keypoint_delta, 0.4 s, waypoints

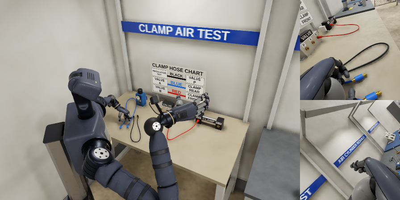R 137 502 778, 37 3 93, 91 -20 -35, 96, tips 15 -12 123, 21 106 124, 4 106 125, -13 107 122, -28 104 102. L -288 1115 1407, 0 93 -36, -99 4 10, 16, tips 17 -25 106, 17 -67 108, 6 -43 74, -10 -41 66, -21 -39 60. Base. Camera 1150, -4 54 84, 100 8 0

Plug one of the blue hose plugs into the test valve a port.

R500500500 L503505493505500501496500502t500499500i500500500m500500501r500501500l500500499 B499500500
